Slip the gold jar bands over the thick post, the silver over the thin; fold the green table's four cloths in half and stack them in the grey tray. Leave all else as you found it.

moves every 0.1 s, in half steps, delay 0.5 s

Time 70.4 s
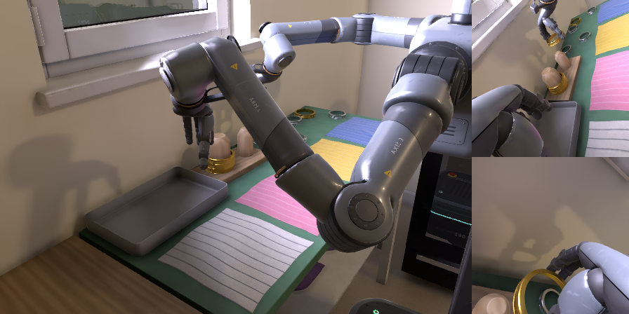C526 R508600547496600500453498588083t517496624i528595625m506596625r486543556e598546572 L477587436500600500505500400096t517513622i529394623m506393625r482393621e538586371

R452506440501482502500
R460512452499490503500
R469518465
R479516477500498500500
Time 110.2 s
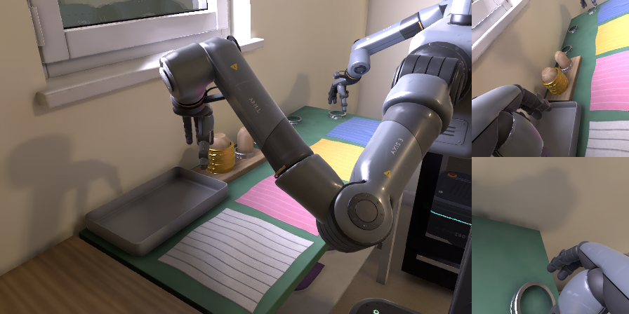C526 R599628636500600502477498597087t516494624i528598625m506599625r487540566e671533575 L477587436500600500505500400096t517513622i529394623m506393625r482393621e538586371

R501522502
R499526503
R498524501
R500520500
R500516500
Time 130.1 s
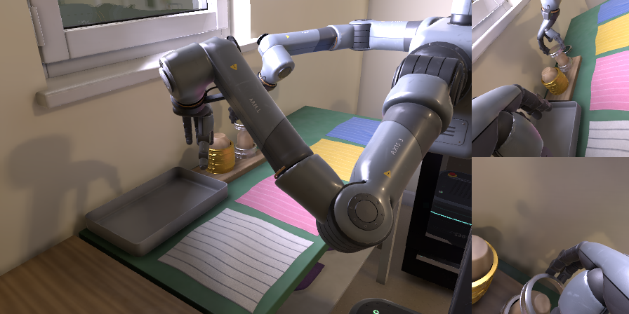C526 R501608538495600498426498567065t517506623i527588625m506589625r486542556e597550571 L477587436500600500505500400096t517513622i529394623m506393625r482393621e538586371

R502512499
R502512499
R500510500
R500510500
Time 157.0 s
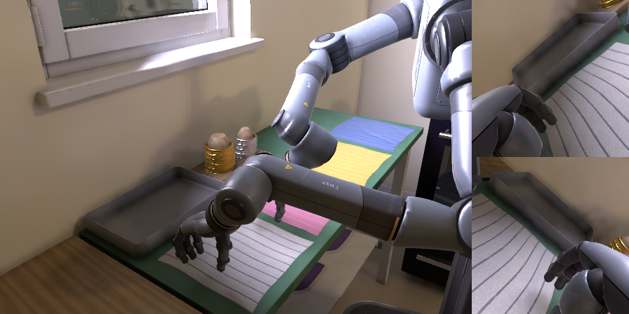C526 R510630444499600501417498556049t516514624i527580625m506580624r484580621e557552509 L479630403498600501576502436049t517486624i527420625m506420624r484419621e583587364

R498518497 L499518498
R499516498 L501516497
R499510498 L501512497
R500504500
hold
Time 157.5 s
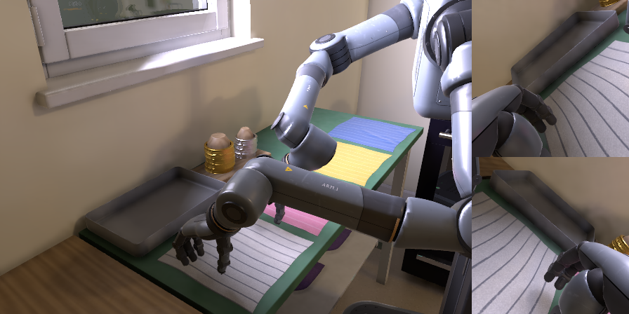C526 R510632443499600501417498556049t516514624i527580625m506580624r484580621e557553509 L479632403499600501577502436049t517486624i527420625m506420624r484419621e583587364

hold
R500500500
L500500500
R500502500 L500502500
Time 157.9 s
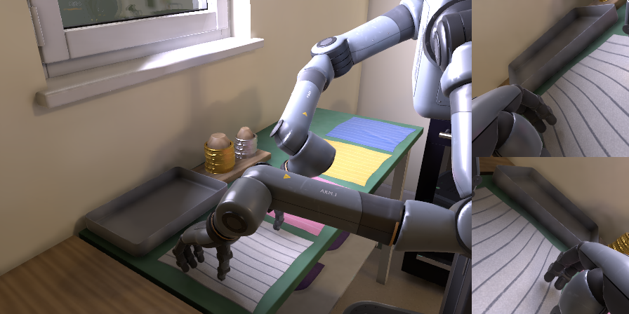C526 R509636443499600501417498556049t516514624i527580625m506580624r484580621e558555507 L479636403499600501576502436049t517486624i527420625m506420624r484419621e583587365

R500504500 L500506500
R500506500 L501506502
R500506500 L501506502
R500506500 L500506500
R500506500 L500506500
R501504502 L500506500
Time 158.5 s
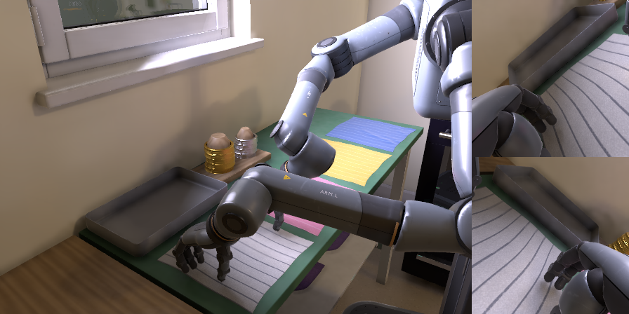C526 R509636443499600501417498556049t516514624i527580625m506580624r484580621e558555507 L479636402498600501576502436049t517486624i527420625m506420624r484419621e583587365

R501504502 L500506500
R500506500 L500506500
Rt500499500 L500508500
Lt500501500
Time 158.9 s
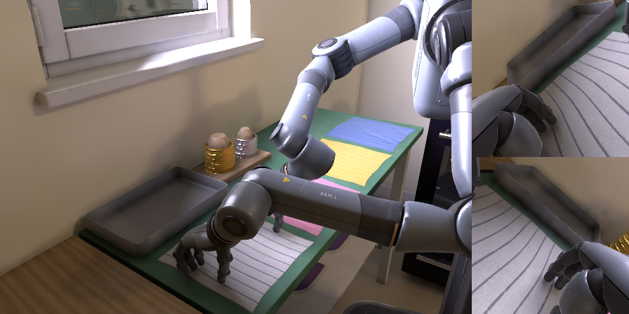C526 R509637443499600501417498556049t516514624i527580625m506580624r484580621e558555506 L479637403498600501576502436049t517486624i527420625m506420624r484419621e583588365

L500508500
hold
hold
Rt500498500
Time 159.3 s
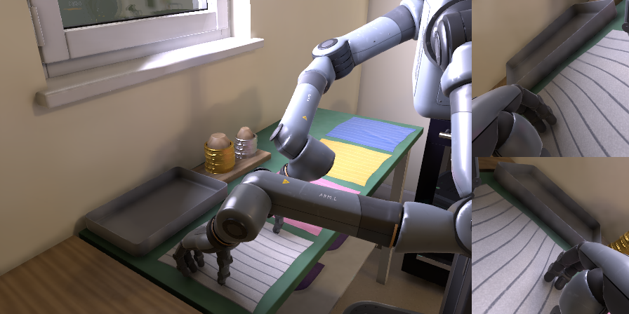C526 R509638443499600501417498556049t517514624i527580625m506580624r484580621e559555506 L479638403498600501576502436049t517486624i527420625m506420624r484419621e583588365

R500504500500502500500 L500508500499500498500
R498504501499502498500
R498504501499500498500 L500506500499500498500
R500504500499500498500t501497500
R500506500 L502506499501500497500
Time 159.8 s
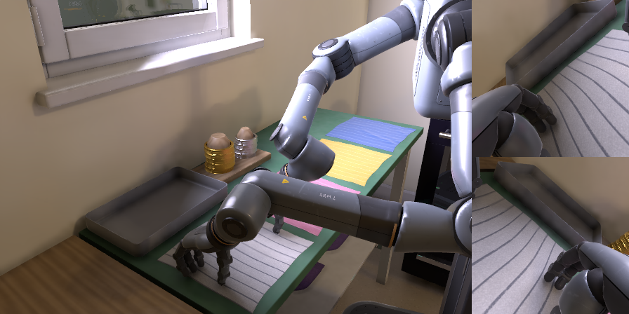C526 R509638443499600501417499556049t517514623i527580625m506580624r484580621e559556506 L479638403498600501576502436050t517487624i527420625m506420624r484419621e583588365

L502508499t500499500
Rt500500501
Lm500500501
Rt500501501
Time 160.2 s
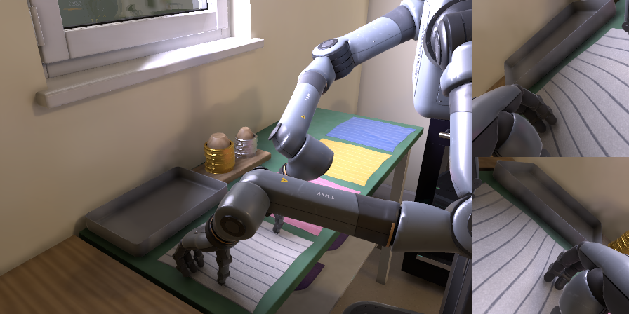C526 R509638443500600500417500556049t517514623i527580625m506580624r484580621e559556506 L479639403500600500576500435050t517487624i527420625m506420624r484419621e582588366

Rt500501500
Rm500500501
hold
Rt500503500i500497500m500497501r500497500 Lt500497500i500503500m500503501r500503500
Rt500505500i500495500m500495500r500495500 Lt500495500i500505500m500505500r500505500
R498504501
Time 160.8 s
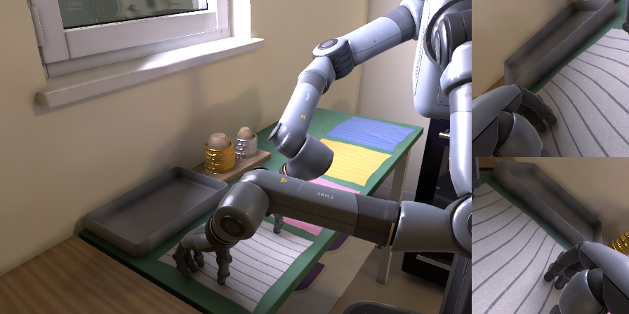C526 R509638443500600499417500556050t517513624i527580625m506580624r484580621e559556507 L479639403500600500576500435050t517487624i527420625m506420624r484419621e582588365

Ri499495500m500498500r500495500 Lt500495500i500505500m500505500r500505500
R500506500t500505500i499494500m500500499r500495500 Li500505500m500501500r500505500
Ri499494500r500495500 Li500505500r500505500
Ri499494500r500495500 Lt500495500i500505500r500505500
Rt500506499i500498499r500495500 Lt500495500i500505500m500501500r500505500
Rt500506499i500498499r500495500 Lt500494500i500505500r500505500
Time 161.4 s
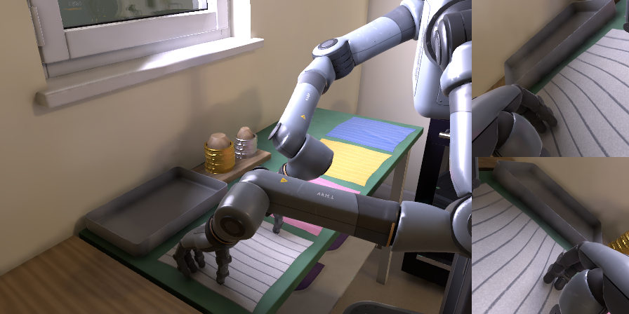C526 R509638443500600500417500556046t517515624i526576625m506579625r485576621e559556506 L479639403500600500576500435045t517485624i526424625m506421625r485423621e582588366

Rt500506499r500495500 Lt500493500i500505500m500501500r500505500
Ri500499500m500501501r500495500 Lt500498500i500505500r500505500
Rt500505500r500495500 L499508498i499505500m500501500r500505500
Rt500504500i500499500r500495500 Li499506500r500505500
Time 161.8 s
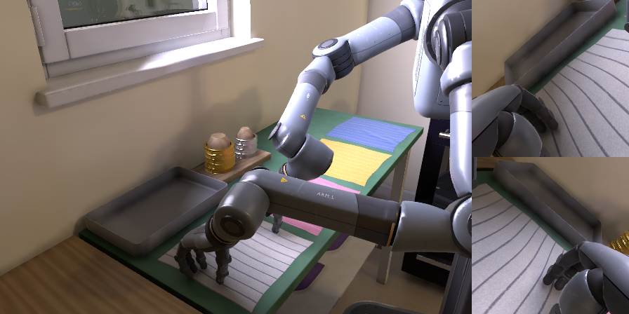C526 R509638443500600500417500556043t517517624i526575626m506579624r485571621e559556507 L479639403500600500576500435041t516483624i526430625m506421625r485429621e582588365

Rt500504500r500495500 Li499506500r500505500
Rt500505500r500495500 Li499507499r500505500
Rt500505500r500495500 L501508497t501489498i499507498m500503500r500497500
Rt500506500r500495500 Lt502473493i499515494m500508498
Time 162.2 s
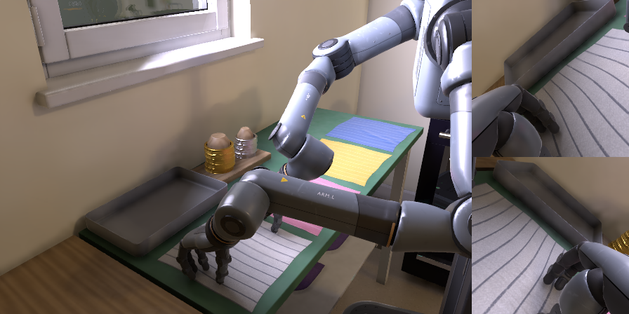C526 R510638443500600499417500556040t517521623i526575625m506579624r486564621e559556507 L479638403500600500576500436037t516482624i525435625m506420625r486435621e582588365

Rt501509498i500495499m500497499r499514500 Lt504461485i498522490m500512497
Rt502525492i499486497m500492498 L501508497t504465484i498520490m500513497r500499500
Rt504538484i498478494m500487497r499513500 Lt504477489i499515493m500510498r500502500
R500500500t504535484i498479494m500488498r500504500 L500500500500500500500t501514506i500494503m500498502r500503500
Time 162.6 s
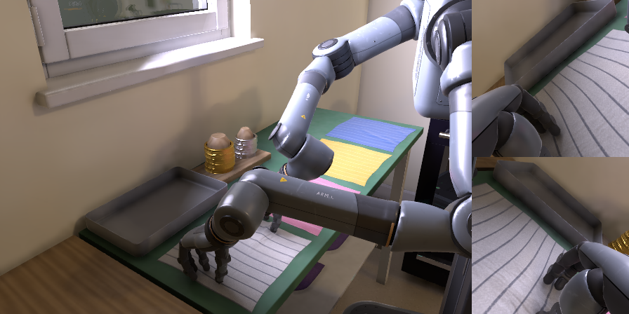C526 R510638443500600499417500556038t517522624i526576625m506579625r486558621e559556507 L479638403500600500576500435035t516481624i525439626m506421625r486442621e582588365

Rt503520490i499486495m500490498r500498500 L500500500t501510506i500497503m500495503r500505500
Ri499485496m500493499r500496500 Lt501506504i500499502r500506500
R498500501t503516492i499484494m500492498r500495500 Lt500499502i500501502r501506500
Rt503517491i499482494m500492498r500496500 Lt500497501i500503501r501506500
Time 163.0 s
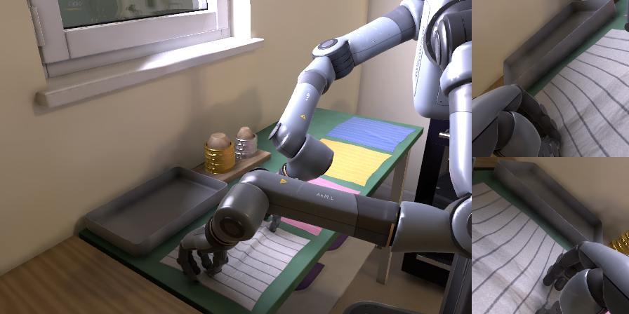C526 R510638443500600499417501556027t517530623i526571624m506577624r486566621e559556507 L479639403500600500576500435000t516457618i524450621m506430622r486437621e582588366

Rt504518490m500491497r500497500 Li500503500r501506500
Ri498481493r500498500 Lt500495500i500503499r501506500
Rt504519490r500498500 Lt500494500
Ri498480492m500491497r500498500 Lt500493499
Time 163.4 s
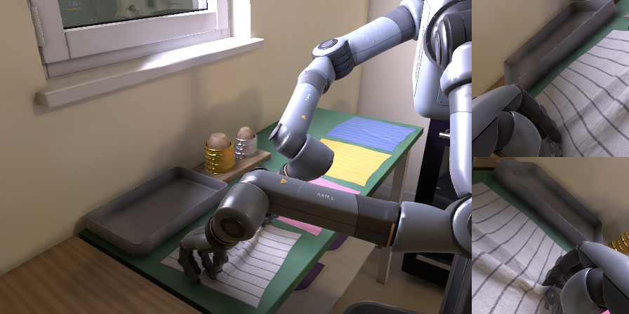C526 R510638442500600500417501556000t518550616i525563623m506568623r486568621e559556506 L479639403500600500576500435007t517463623i524448624m506431624r486442621e582588365

Rm500490497 Lt500494499i500499500m500505500r500497500
Rt504519489 L499500498t501508498i501487501m500509500r499488500
Rt504520489i498479492r500499500 L499492498501500502500t501516497i502481500m500503500r499484500
Rm500489496 L501488497t501523497i502478499m500494499r498482500
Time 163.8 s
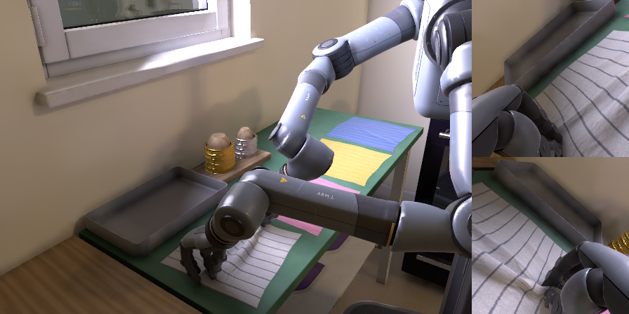C526 R510638443500600500417500556000t518550617i525562624m506567623r486564621e559556506 L479638403500600500576500435006t517462624i524450625m506429625r487450622e582588365

L507490496t500520500i502476499m500486500r499484500
Rt504520488i498478491m500488496r500499500 L508494498t499517501i502479500m500483500r498483500
Rt504521488 Lt499514501i501484500m500485500r498481500
Rr500499500
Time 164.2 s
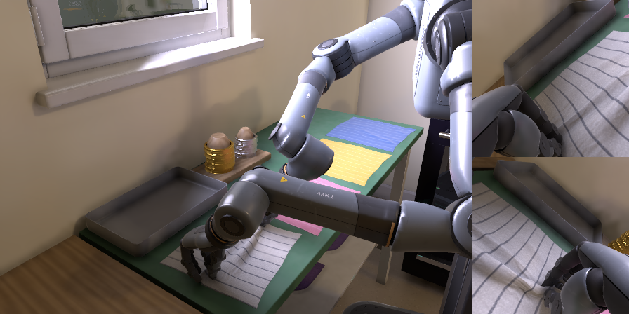C526 R510638443500600500417500556000t518551617i525563624m506567624r486562621e559556506 L479638403501600500576500435004t516461625i524448625m506432625r487448621e582588365

Li500497500
R500502500t504521487r500499500
hold
Ri498477490
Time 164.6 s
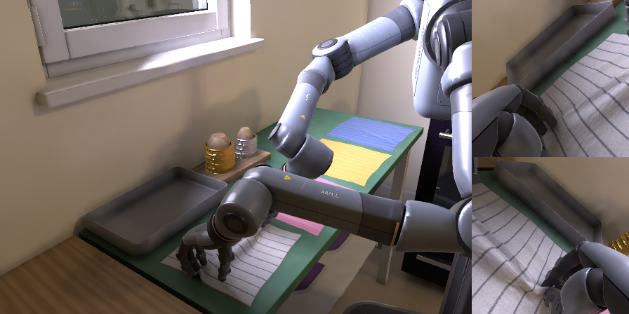C526 R510638443500600500417500556000t518551618i525563624m506567624r486561621e559556507 L480636402500600500576501435048t517486623i527420625m506421625r485426621e584587364

hold
hold
hold
L500502500
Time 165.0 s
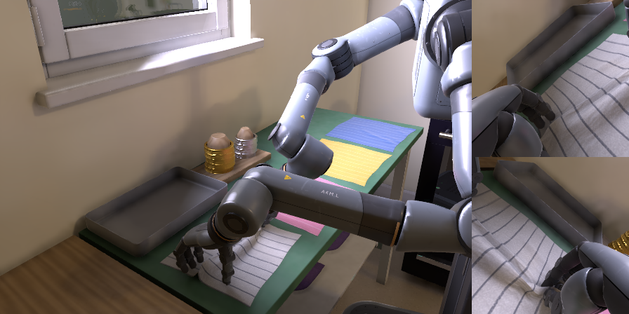C526 R509638443500600500417500556000t518551618i525563624m506567624r486560621e559556506 L480636402500600500576501435066t516495623i527412625m506412624r484412621e584587364

L500504500
L500506500
L500506500
L500504500
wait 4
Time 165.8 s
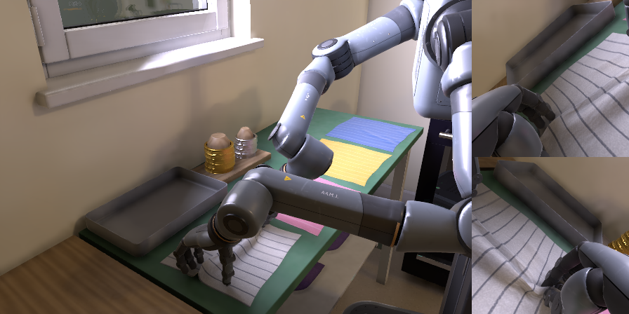C526 R509638443500600500417500556000t518551618i525563624m506567624r486559621e559556506 L480637402500600501576501435066t516495623i527412625m506412624r484412621e584587365

L500502500
L500506500
L500508500
L500506500
L500508500
L500510500t501499500
hold
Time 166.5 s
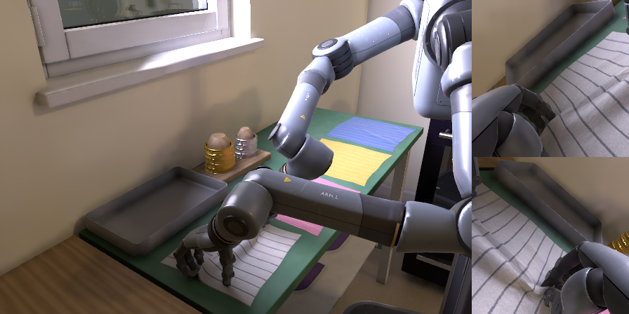C526 R509638443500600500417500556000t518551618i525563624m506567624r486559621e559556506 L480638402500600501576501435066t516495623i527412625m506412624r484412621e584587365

L500508500m500499501
hold
Lt501498501
Lm500498501
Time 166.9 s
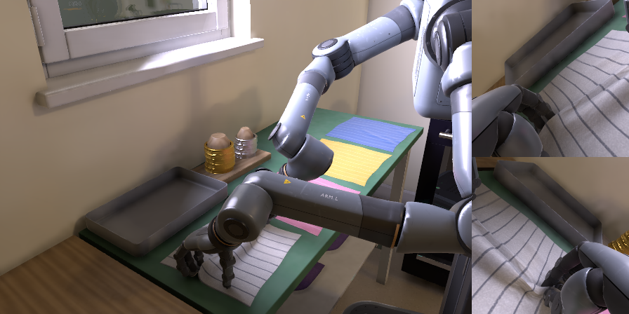C526 R510638443500600500417500556000t518551618i525563624m506567624r486559621e559556506 L480639402499600501576501435066t516496623i527412625m506413624r484412621e584588365

Lt501497501
Lt501498500i500501500m500499500
Lt501496500i499505500m500505500r500504500
hold
Lt500495500i499505500r500504500
Li500505500m500505500r500505500
Li500505500r500505500
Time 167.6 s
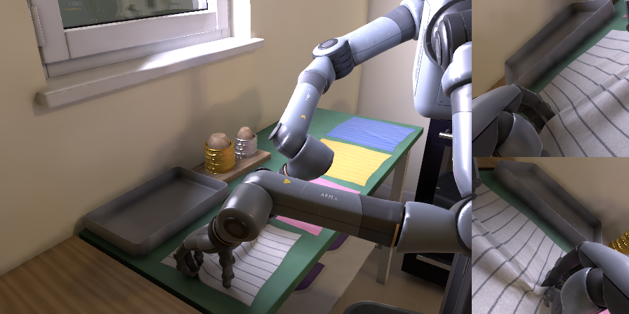C526 R510638443500600500417500556000t518551618i525563624m506567625r486559621e559556506 L480639402499600500576501435066t516495624i527412625m506413625r484412621e583588365

Lt500495500i500505500m500501500r500505500
Li500505500r500505500
Lt501494500i500505500r500505500
Li500505500m500501500r500505500
Li500505500m500501500r501506500
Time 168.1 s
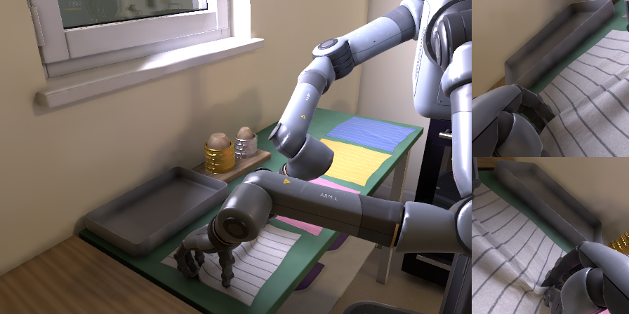C526 R510638443500600500417500556000t518551618i525563624m506567625r486559621e559556506 L480639402499600500576501435062t516495624i527418625m506414625r484417621e583588365

Lt500494500i500505500r501506500
Lt500494500i499506500r501506500
L502510499t500493500r501506500
Li500501499r501506500
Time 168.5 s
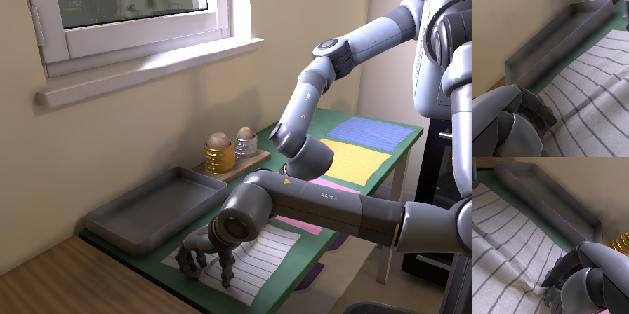C526 R510638443500600500417500556000t518551618i525563624m506567625r486559621e559556506 L480639402499600500576501435058t516494623i526424625m506414624r485424621e583588365

Lt501494500m500499500r501506500
Lt501494500r501506499
L502508499t501493500r501506499
Li500499500r501506500
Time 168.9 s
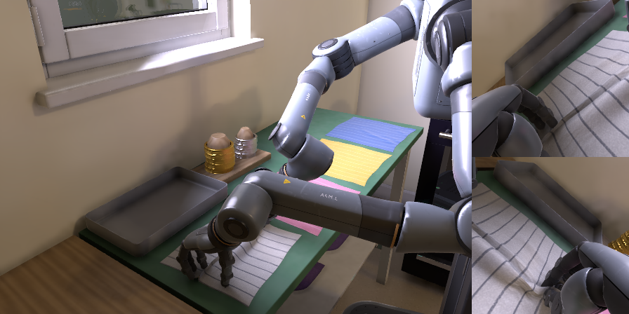C526 R510638443500600500417500556000t518551618i525563624m506567625r486559621e559556506 L480639402499600501576501435055t516492623i526426625m506414624r485431621e583588365

Lt501493500
Lt501490499i500503500m500503500r499487501
Lt502474496i499512498m500508500r498481500
Lt504460489i498520495m500513499r499484499
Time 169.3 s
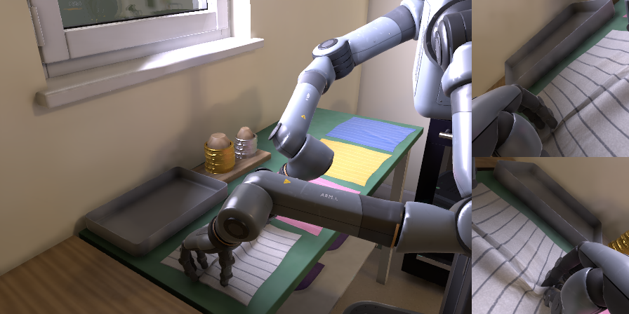C526 R510638443500600500417500556000t518551618i525563624m506567625r486559621e559556506 L480639402499600500576501435052t516489623i526427624m506413624r486438621e583588365

Lt504460487i498521494m500516498r500495499
Lt503474489i499517494m500516497r500504500
Lt502484493i499514496m500514498r501508500
L502506499t502488494i499517494m500511498r501509500
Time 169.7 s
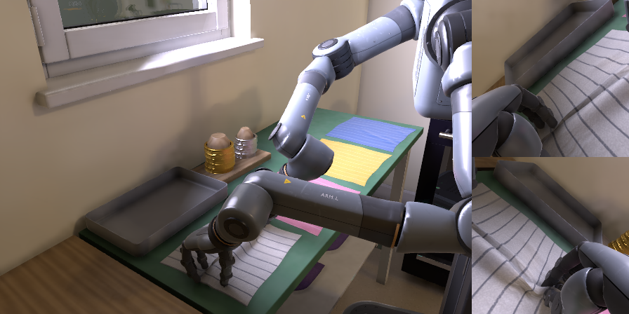C526 R510638442500600500417500556000t518551618i525563624m506567625r486559621e559556506 L480639402499600500576501435051t516487623i526426624m506413624r486441622e584588365

L502508499t503488494i498518493m500508499r501507500
Lt503486493i498520492m500506499r501506500
Li498520492m500505499r500505500
Lt504484492i498521491m500505499r500504500
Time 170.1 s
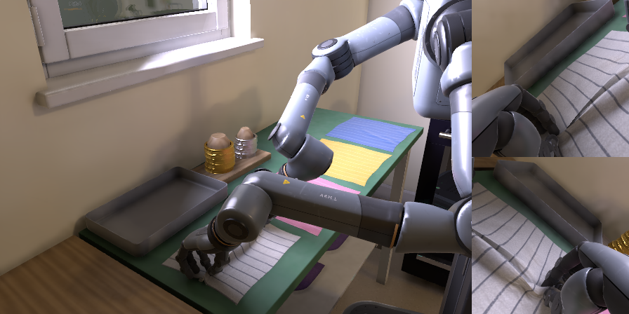C526 R509638443500600500417501556000t518551618i525563624m506567624r486559621e559556506 L480639403499600501576501435001t518451615i525441622m506426623r485428621e584588365

L502510496i498521491m500505499r500504500
Lt504484491i498522491m500505499r500503500
Lt505483491m500505499r500503500
Lt505484491i498521490m500505499r500503500
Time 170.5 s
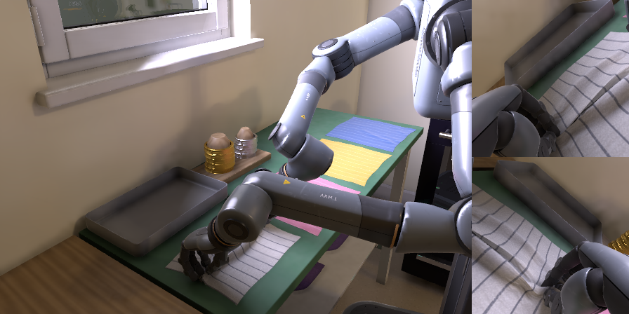C526 R510638443500600500417500556000t518551618i525563624m506567625r486559621e559556506 L480639403499600501576501435000t517449615i524443623m506437621r486437621e583588365

L504512495t506483491i498522490m500506499
Lt506482490r500502500
Lm500506498r500502500
Lt506481489i498523489m500507498r500502500
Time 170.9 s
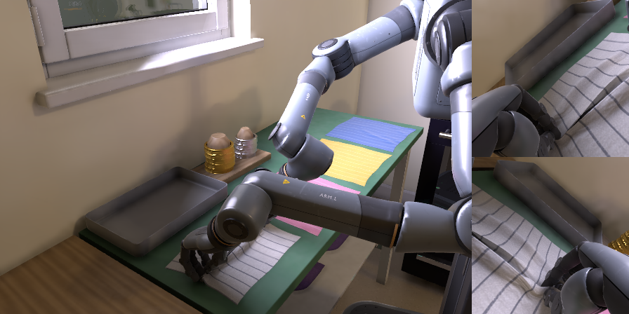C526 R510638443500600500417500556000t518551618i525563624m506567625r486559621e559556506 L480639403499600501576502435000t516447615i524446623m506439621r486442621e583588365

Lm500507497
Lt507480488r500501500
Li498524488m500508497r500501500
Lr500501500
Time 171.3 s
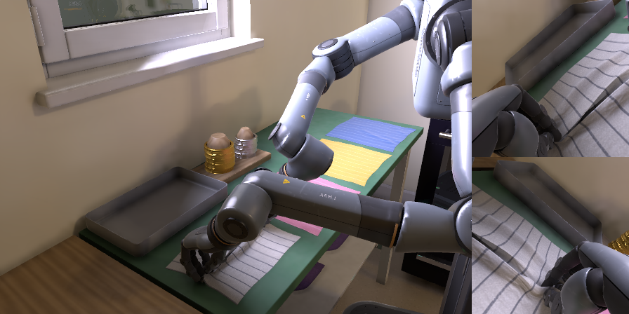C526 R510638443500600500417500556000t518551618i525563624m506567625r486559621e559556506 L480639403498600501576502435000t515447617i524447624m506440622r487445621e583588365

hold
Lr500501500
R500500500 L504512495t507479487
R499494498 L504506495
R499490498 L504500495
R501486497 L502490496m500507497
R502482496501500502500 L500482500500498500500
R501480497 L499478503
R502482499 L499478503
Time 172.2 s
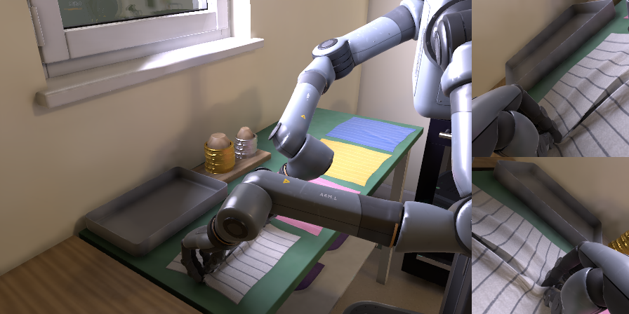C526 R510638443500600500417500556000t518551618i525563624m506567625r486559621e559556507 L480638403498600501576502435000t515447617i524448625m506441623r487448621e583588365

R502482499 L498478501r500501500
R501484497501500502500 L498482501
L500488500
R500498500 Li499518490r500499500
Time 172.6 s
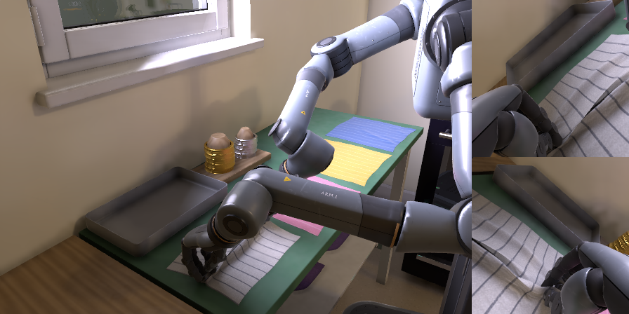C526 R510635442500600500417500556000t518551618i525563624m506567625r486559621e558554507 L480637402499600501577501436000t513447617i523453623m506441623r487449621e584587364

Lr500499500
Lt508480488
Lt506485492i499514494m500505498
Lt505491494i499509496m500503499r500498500
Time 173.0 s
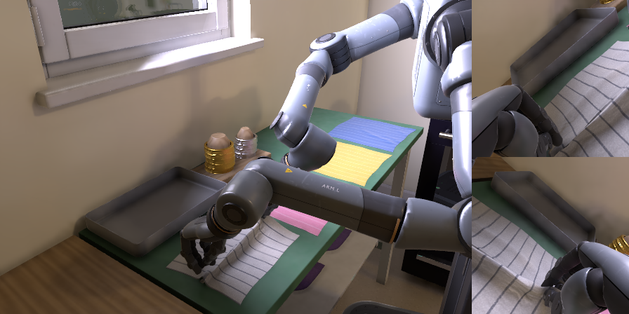C526 R510631442499600500417499556000t518551618i525563624m506567625r486559621e557552507 L480632403499600501577501436000t514447617i523453623m506441623r487449621e583587364

L502500499t501508501i501494501m500495501r499491500
Lt500527504i502482503m500487502r498480501
Lt500532505i502477504m500487502r499484500
Li502482503m500490501
Lt501513501i501489499r499494499
Lt502504501r500496500
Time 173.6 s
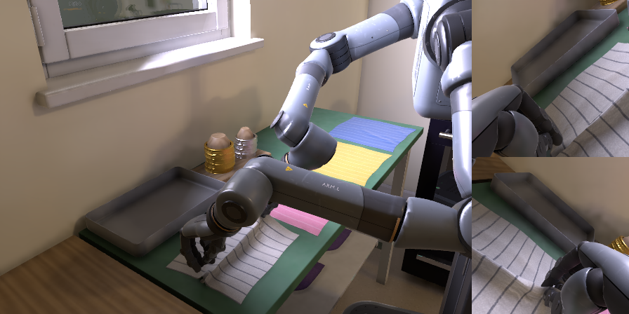C526 R510630442499600501417499556000t518551618i525563624m506567625r486559621e557552507 L480632403499600501577501436000t513447617i524452624m506441623r487448621e583586364

L502502499
L502506499
L500508500t501500501
L501510502
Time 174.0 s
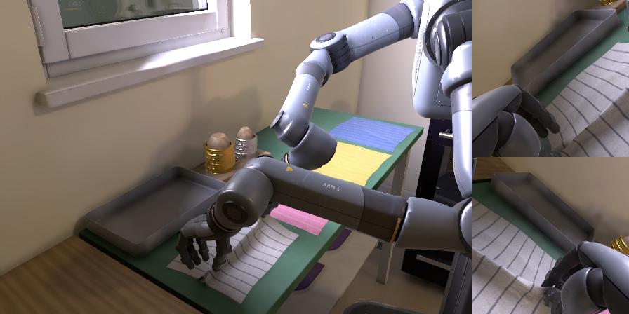C526 R510630442499600501417499556000t518551618i525563624m506567625r486559621e557552507 L480632402499600501577501436030t513476622i525431627m506428625r485431621e583586363

L501512502i500501500m500501500
L500512500t501499500i500501499m500501499
L500512500
L500512500
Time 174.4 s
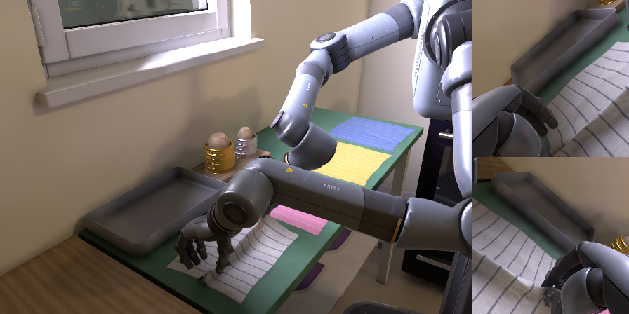C526 R510630442499600501417499556000t518551618i525563624m506567625r486559621e557552507 L480632402499600501577501436037t515480622i526426626m506426625r485427621e584586363

L500510500
L500508500
L500506500
hold
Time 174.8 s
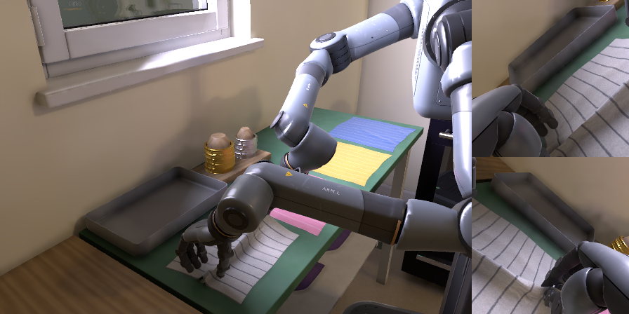C526 R510630442499600501417499556000t518551618i525563624m506567625r486559621e557552507 L480635402499600501577501436036t516480623i526427625m506427625r485427621e584587364

hold
hold
hold
hold
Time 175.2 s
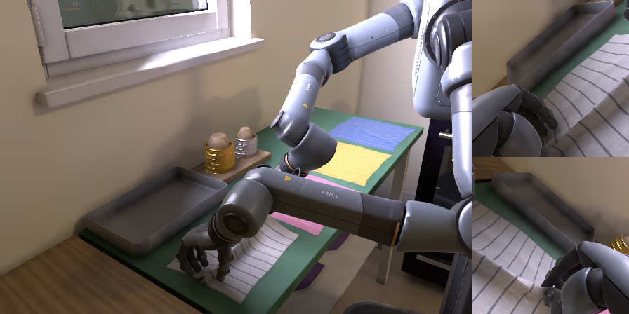C526 R510630442499600501417499556000t518551618i525563624m506567625r486559621e557552507 L480637402499600501577501436036t516480623i526427625m506427624r485427621e584587365

L500502500
L500504500
L501506502
L501506502
L500504500
L500504500
L500506500
